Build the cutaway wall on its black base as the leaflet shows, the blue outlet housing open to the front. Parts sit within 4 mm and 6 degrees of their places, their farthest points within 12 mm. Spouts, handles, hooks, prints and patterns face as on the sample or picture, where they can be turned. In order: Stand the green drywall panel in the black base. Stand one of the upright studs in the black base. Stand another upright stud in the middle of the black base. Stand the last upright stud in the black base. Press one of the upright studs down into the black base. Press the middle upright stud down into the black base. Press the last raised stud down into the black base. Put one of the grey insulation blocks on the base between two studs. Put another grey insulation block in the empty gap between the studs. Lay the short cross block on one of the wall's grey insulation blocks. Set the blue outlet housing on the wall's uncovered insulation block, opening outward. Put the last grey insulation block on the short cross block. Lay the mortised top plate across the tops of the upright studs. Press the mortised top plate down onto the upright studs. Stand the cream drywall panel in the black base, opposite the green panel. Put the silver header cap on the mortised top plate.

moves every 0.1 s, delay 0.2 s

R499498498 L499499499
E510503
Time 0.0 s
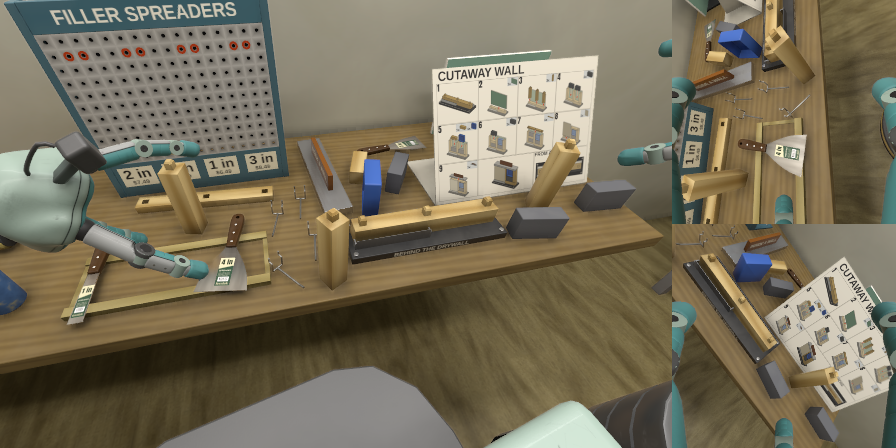C544 R595549339455555570577484562142t500418647i571541647m429541647e638558244 L452569320558567547556510418142t500582647i571459647m429459647e369568261 E477544

E535511
E565521
E584527
E580526
R499499499 E555517
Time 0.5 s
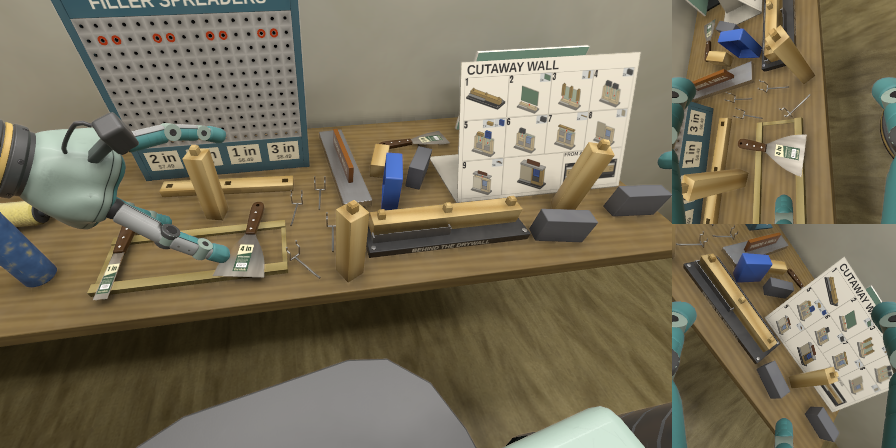C546 R606548328463555575583484553142t500418647i571541647m429541647e638558229 L462568325562567541546510412142t500582647i571459647m429459647e373567275 E484546

hold
hold
hold
hold
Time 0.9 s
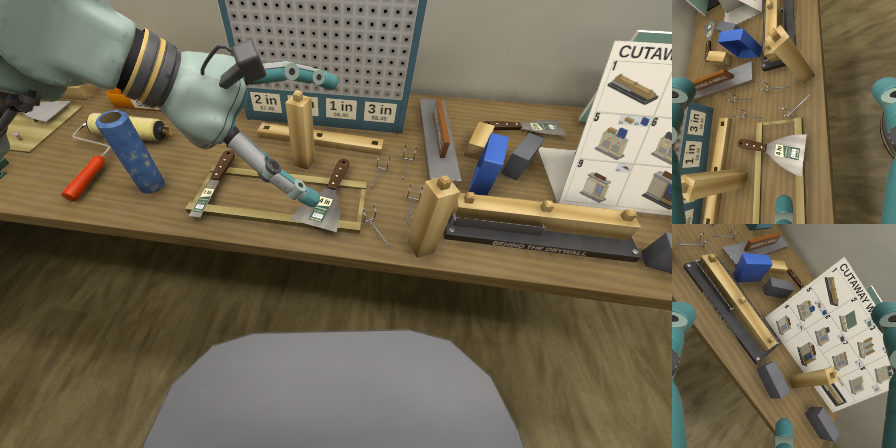C551 R628547296485555582594484529142t500418647i571541647m429541647e632556192 L488567333571567522521510403142t500582647i571459647m429459647e389566309 E499551

L499499498
hold
R499498499 L499498498
R499495499e501497501 L499495499e500497500
R499489499e501491501 L499490499e500492500
R499482499e500483501 L499482499e500484500
R499474498e500475500 L499475499e500477500
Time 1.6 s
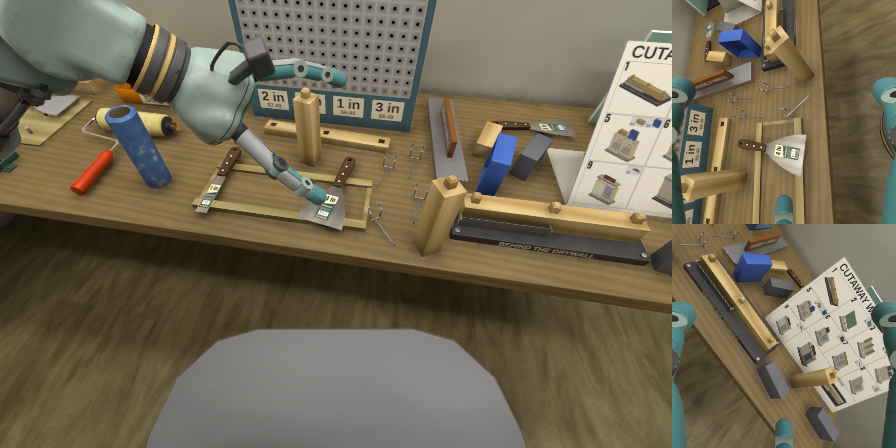C551 R629547295486555582595484527142t500418647i571541647m429541647e632556190 L490566333571567521520510402142t500582647i571459647m429459647e390566310 E500552

R499467498e501469501 L499468499e501470501
R499463498e502466503 L499463499e502466502
R499464499e502468503 L499464499e501467501
R499467499e501469502 L499466499e501468501
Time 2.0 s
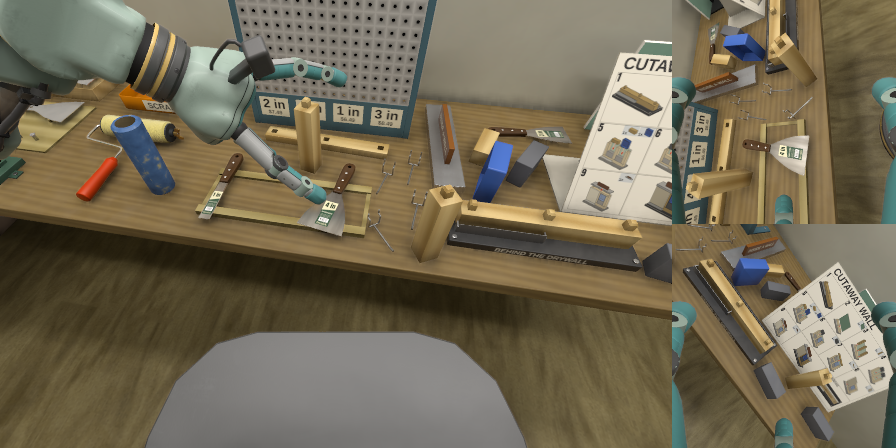C552 R629546295486555582595484527142t500418647i571541647m429541647e632556190 L490566333571567521520510402142t500582647i571459647m429459647e390566310 E500552

R499468499e501470501 L499468499e500470500
R499469499e500470500 L499469498e500471500
R499468499e500470500 L499470498e500471500
R499471499e500472501 L499472498e500473500
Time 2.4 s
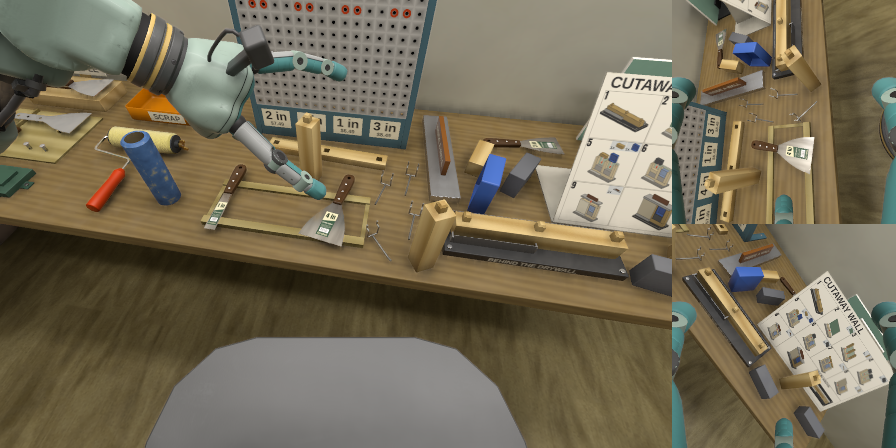C551 R629545295486555582595484527142t500418647i571541647m429541647e632555191 L490565333571567521520510402142t500582647i571459647m429459647e390564310 E500552

R499473498e500474501 L499474499e500474500
R499474498e500476501 L499475499e500476500
R499474499e500475501 L499474499e500476500
R499473499e500474501 L499473499e500475500
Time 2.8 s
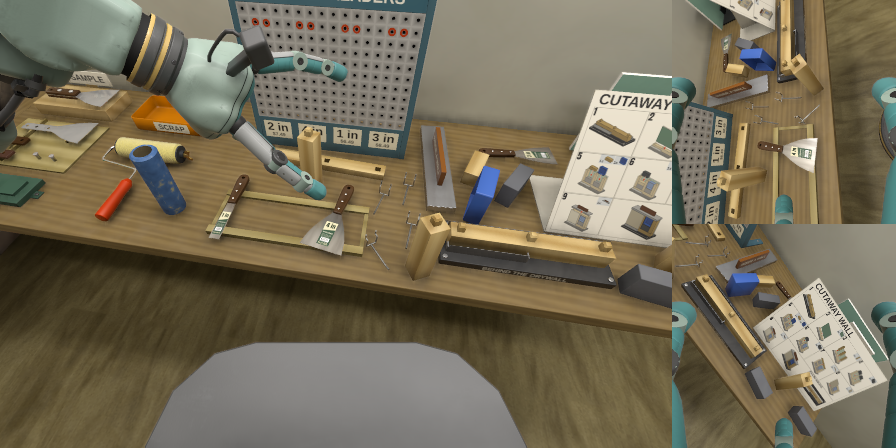C551 R629545295486555582595484527142t500418647i571541647m429541647e632555191 L490565333571567521520510402142t500582647i571459647m429459647e390564310 E500551

R499472499e500473501 L499472499e500474500
R498471499e500472501 L499472499e500473500
R498473498e500474500 L499474499e500475499
R498479498e499477499 L499479499e499480499
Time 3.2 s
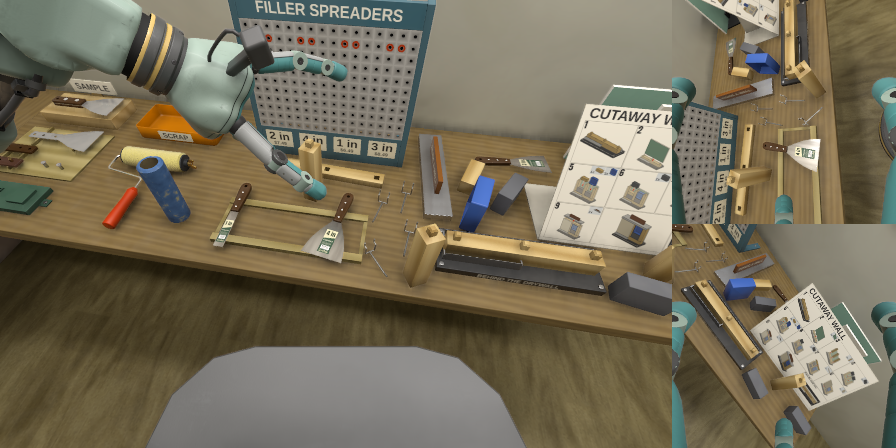C551 R629545295486555582595484527142t500418647i571541647m429541647e632555191 L490565333571567521520510402142t500582647i571459647m429459647e390564310 E500552

R499487498e499485499 Le500487499
R499493499
R499497499
hold
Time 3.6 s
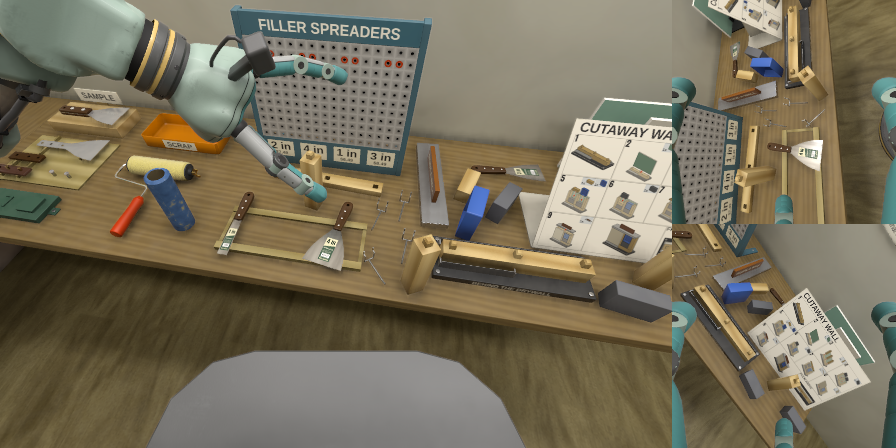C551 R629546294486555582595484527142t500418647i571541647m429541647e632556190 L490566333571567521520510402142t500582647i571459647m429459647e390566310 E500551

L498498499
hold
hold
B500498502
B501490509
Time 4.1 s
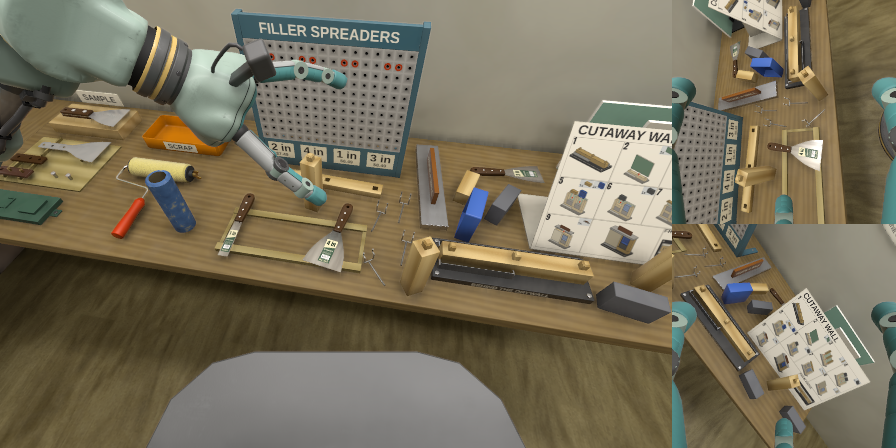C552 R629547295486555582595484527142t500418647i571541647m429541647e632556190 L490567333571567521520510402142t500582647i571459647m429459647e390566310 E500552

B503478519
B504465530
B506455539
B507448546
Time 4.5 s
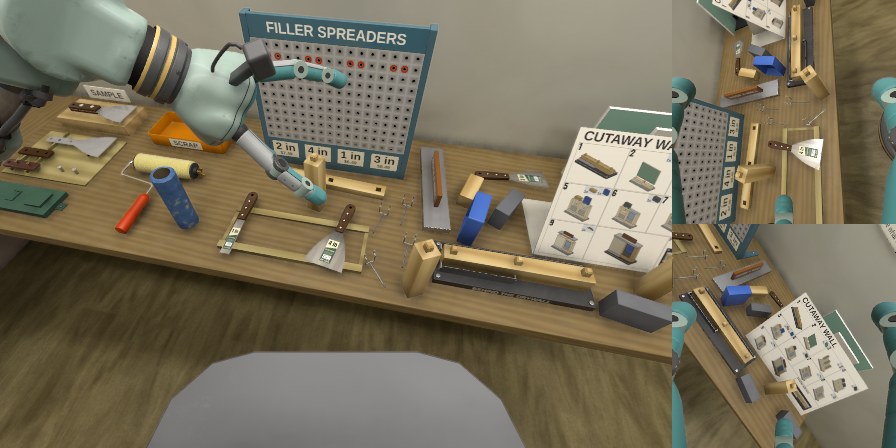C551 R630546295486555582595483527142t500418647i571541647m429541647e632556189 L490567333572566521520510403142t500582647i571459647m429459647e392566312 E500552

B508444549
B508443550
B508445549
B507450544
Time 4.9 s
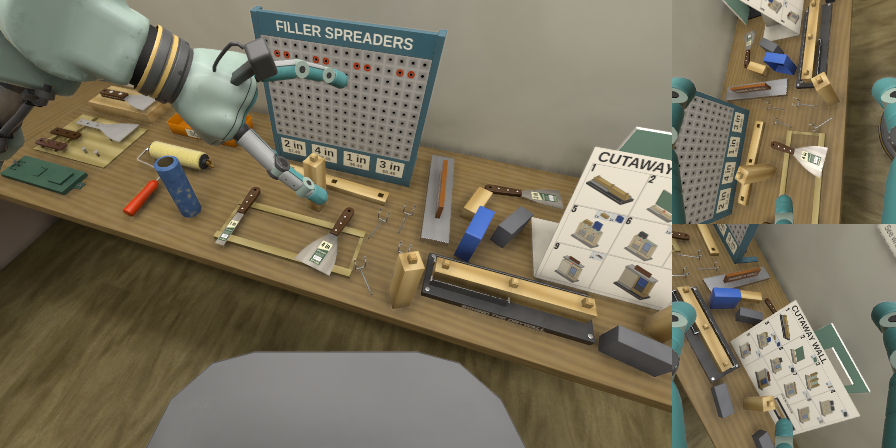C551 R629547295486555582595484527142t500418647i571541647m429541647e627556188 L489567333571567521520510402142t500582647i571459647m429459647e388566312 E500552

B506458537
B505468528
B503479518
B501490509
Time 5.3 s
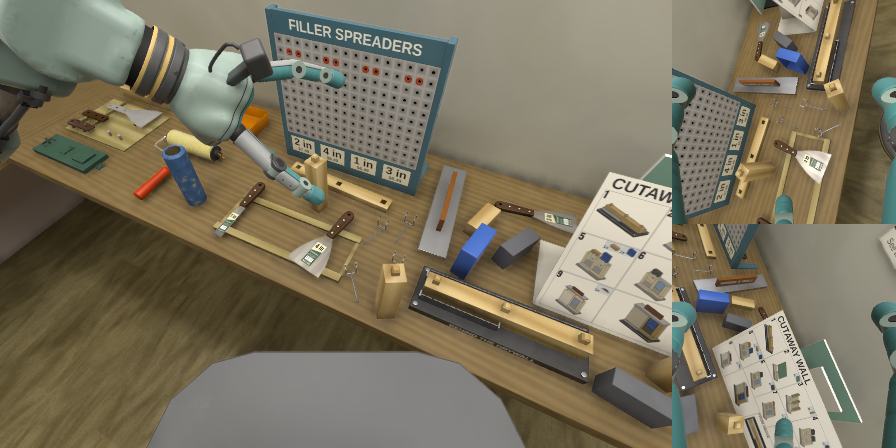C552 R628547295486555582595484527142t500418647i571541647m429541647e628556189 L489567333571567521520510403142t500582647i571459647m429459647e387566310 E500552

B498492508
L496498497 B496483516
B494470528
B492458538
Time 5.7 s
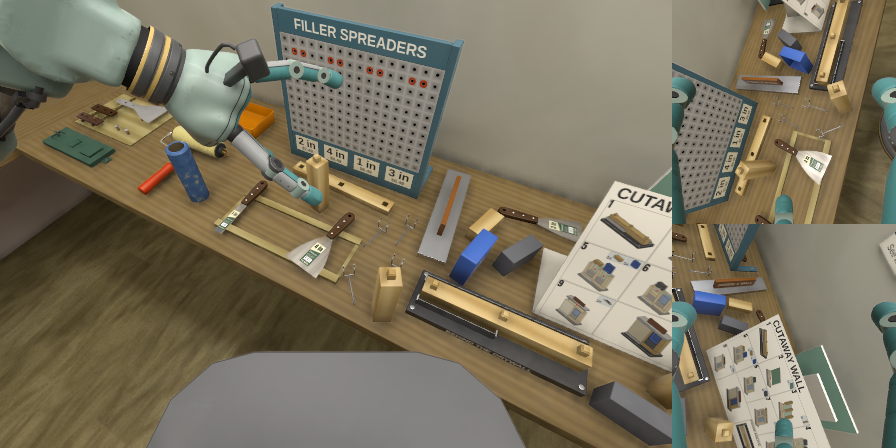C552 R628546294486555582595483527142t500418647i571541647m429541647e631556189 L489567332572566521520510403142t500582647i571459647m429459647e389566309 E500551

B491450545
B491444549
B491443551
B491445550
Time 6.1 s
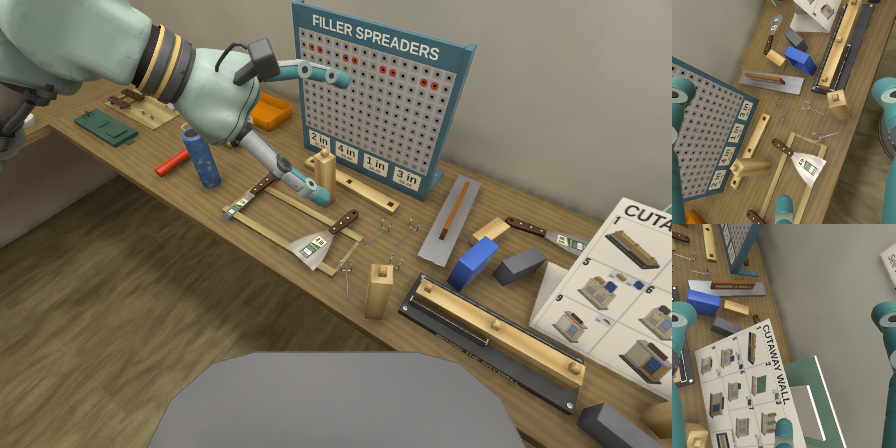C551 R630547294486555582595484527142t500418647i571541647m429541647e629557188 L491567333571567521520510402142t500582647i571459647m429459647e390566313 E500552

B491450546
B493457539
B494467531
B496478520
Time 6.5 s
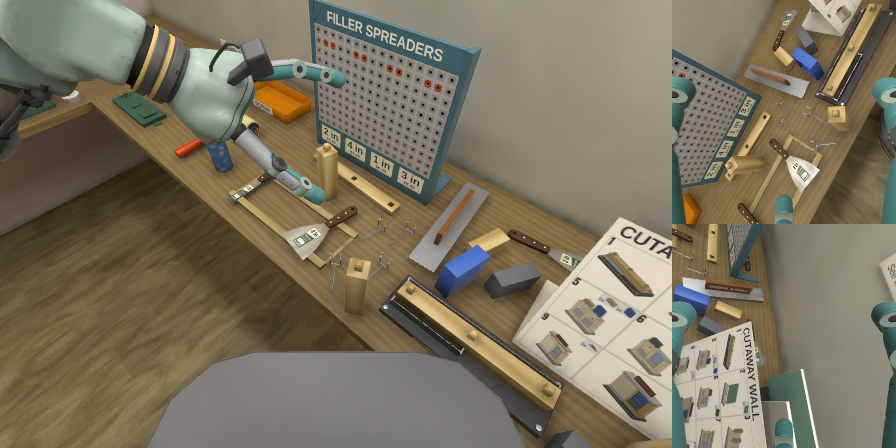C551 R629547295486555582595484527142t500418647i571541647m429541647e628556189 L489567333571567521520510403142t500582647i571459647m429459647e388566312 E500552

B498490509
hold
hold
hold
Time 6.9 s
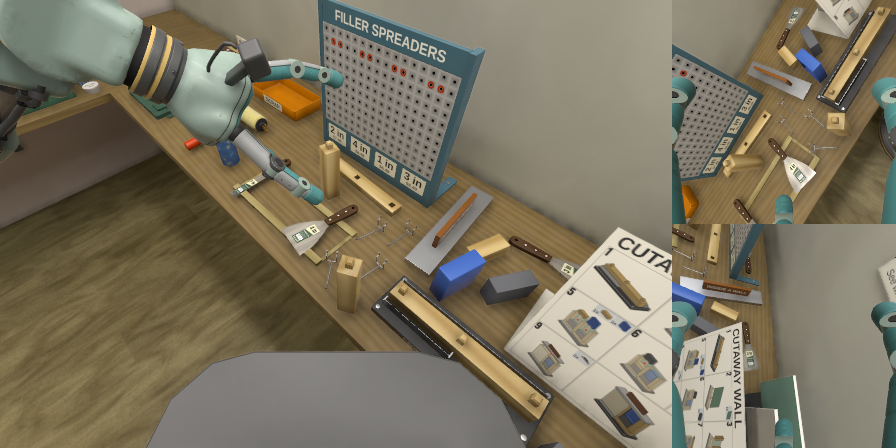C551 R628547295486555582595484527142t500418647i571541647m429541647e630556191 L488567333571567522520510403142t500582647i571459647m429459647e387566310 E500552

hold
hold
hold
hold
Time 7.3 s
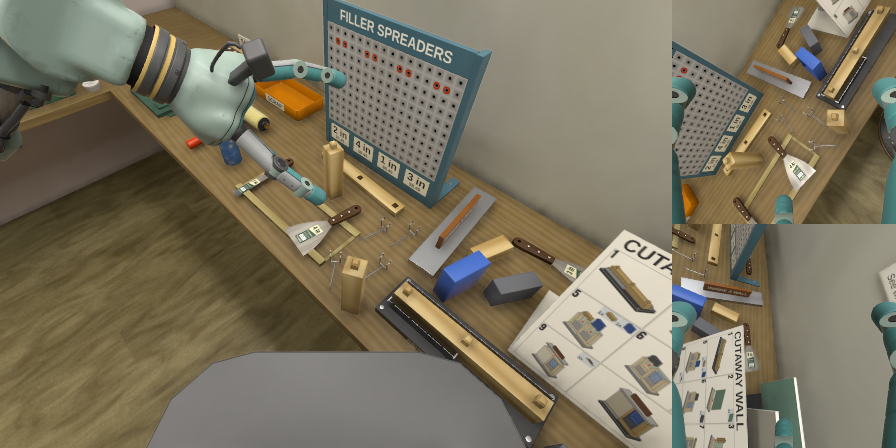C552 R629547294486555582595483527142t500418647i571541647m429541647e633556190 L490567333571567521520510402142t500582647i571459647m429459647e391566310 E500551

hold
hold
hold
R498498500
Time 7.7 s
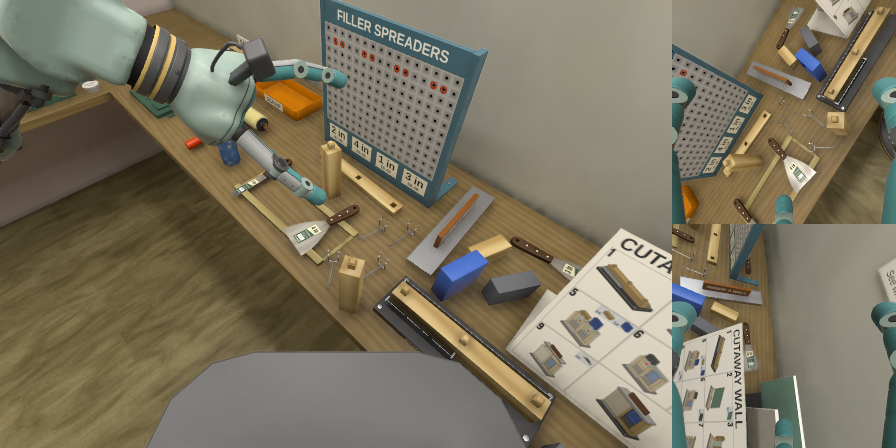C551 R629547295486555582595484527142t500418647i571541647m429541647e631556190 L489567333571567521520510402142t500582647i571459647m429459647e390566310 E500552

R497498502501499501500
R493497506502497502500e503497505
R487495511503495503500e505495507
R480494516504492504500e505491510 Le500500500
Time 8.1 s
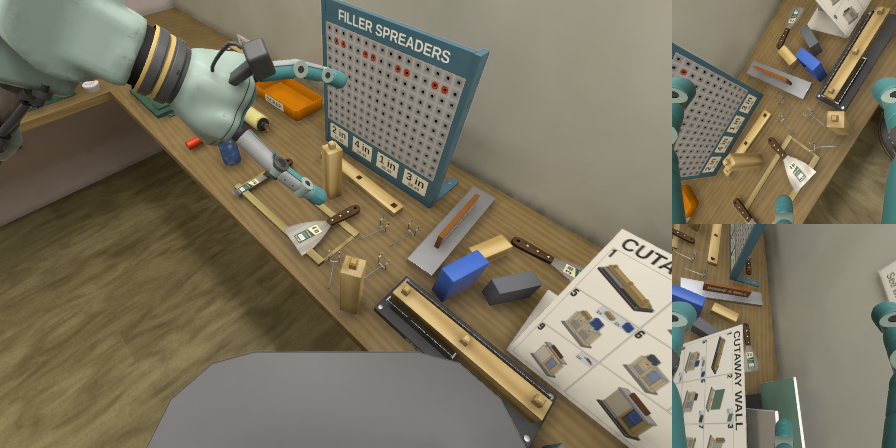C551 R629547295485555582595484528142t500418647i571541647m429541647e632556190 L490567333571567521520510402142t500582647i571459647m429459647e390566310 E500552

R474492520504491505500e507489514
R469491524505489507500e508488516
R465489528506488510500e510489520
R462488531507488513500e510488521
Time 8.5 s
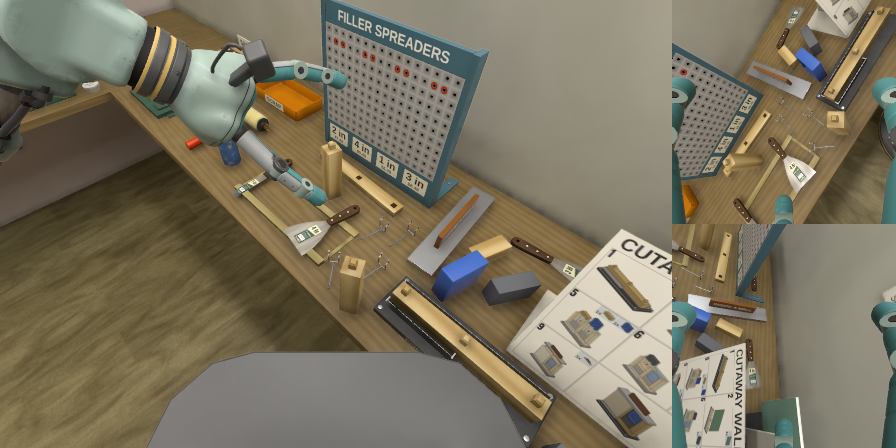C551 R623545300477551583593487535142t500418647i571541647m429541647e633554193 L490567333571567521520510402142t500582647i571459647m429459647e390566310 E500552

R459488534508488516500e511489526
R457487535508488519500e511488528
R456486537508489522500e512491533 L499499498
R458486539507491525500e512491536
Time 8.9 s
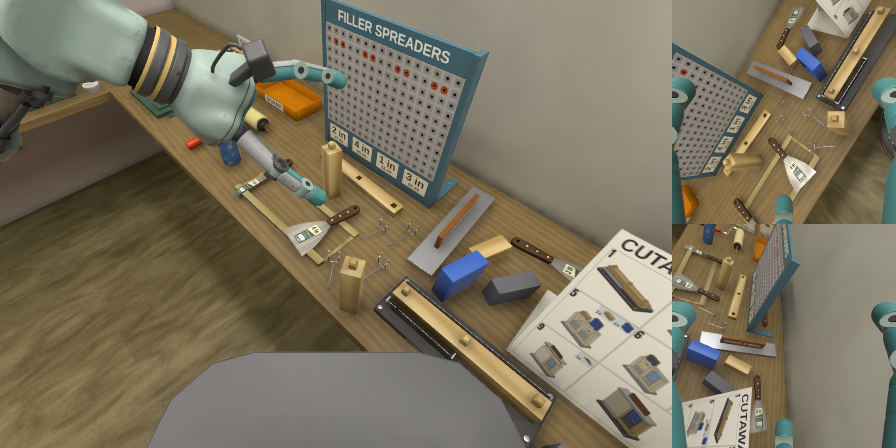C551 R611542310460541582589496546142t500418647i571541647m429541647e636551199 L490567333571567521520510402142t500582647i571459647m429459647e390566310 E500551

R461487541505494528500e512493537
R465490543503497531500e511494539
R471495545501500533500e510496541
R478502548498504535500e509500543
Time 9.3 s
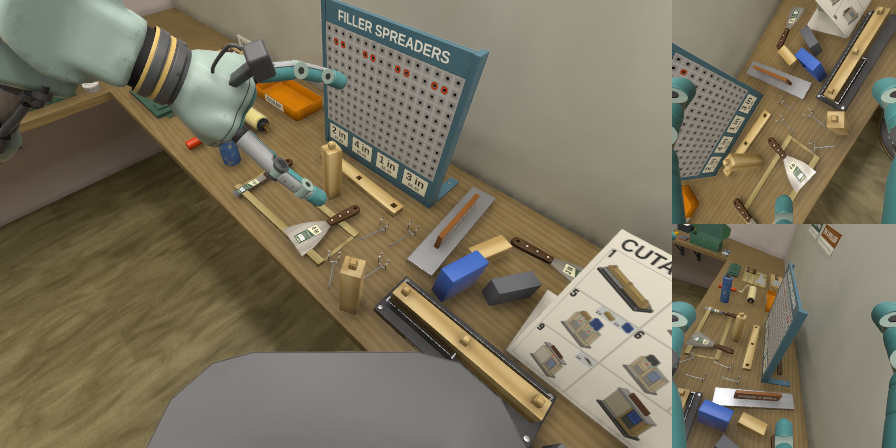C552 R598538323443522579582516555142t500418647i571541647m429541647e640548209 L490567332571567521520510402142t500582647i571459647m429459647e390566310 E500552

R486510551494509536500e508504545
R494522553490513536500e507509545
R500536553486517535500e505511544
R505551551482520533500e504515544
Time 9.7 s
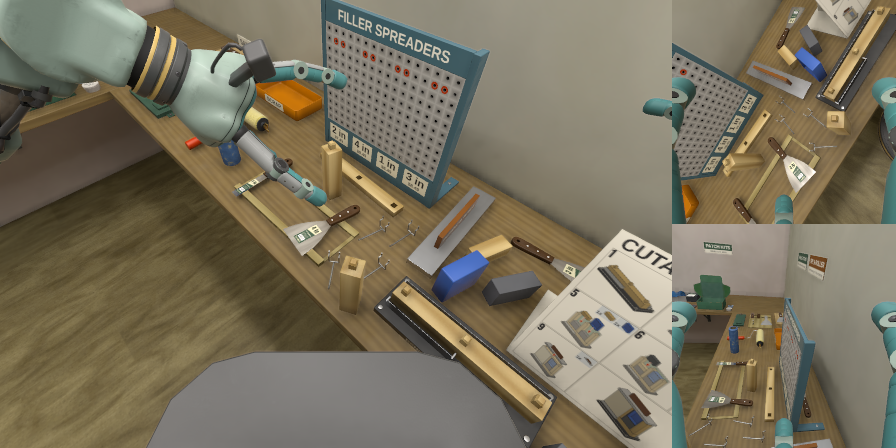C552 R591538338442503581573546550142t500418647i571541647m429541647e643547221 L490567332571567521520510402142t500582647i571459647m429459647e390566310 E500552

R508567546477522531500
R509581540473524527500
R508590531471524522500
R505592522471523515500
